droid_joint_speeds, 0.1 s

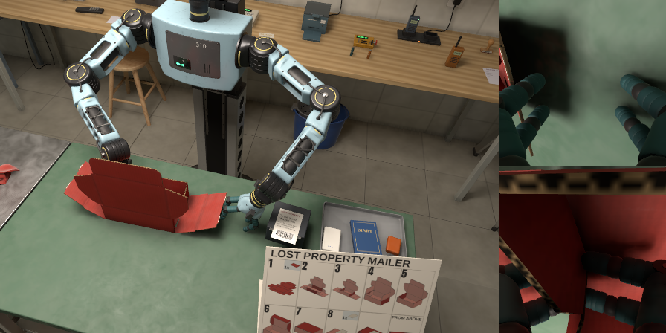R joints 71 22 -91 76 64 -76 -40, 541 -99 826, 15 -7 -99, -13 99 -9, 0, tips 19 -8 107, 19 6 107, -19 6 104, -19 -8 105. L joints 77 67 -100 86 116 -57 -76, 483 301 854, 6 -47 -88, -11 87 -48, 71, tips 18 44 130, 19 -44 130, -19 -44 130, -19 43 130. Torso joints 715. Base. Camera 1155 529 1882, -65 -19 -74, -33 94 5

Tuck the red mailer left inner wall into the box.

[0.00, 0.00, 0.00, 0.00, 0.00, 0.00, 0.00, 1.00, 0.000, 0.000, 0.000, 0.000, 0.000, 0.000, 0.000, 0.000, 0.000, 0.000, 0.000, 0.000, -0.39, 0.03, 0.32, -0.10, 0.84, 0.14, -0.68, 0.39, 0.000, -0.015, -0.045, 0.000, 0.029, -0.042, 0.000, 0.029, -0.042, 0.000, -0.025, -0.043, -0.001, 0.000, 0.000, 0.00]
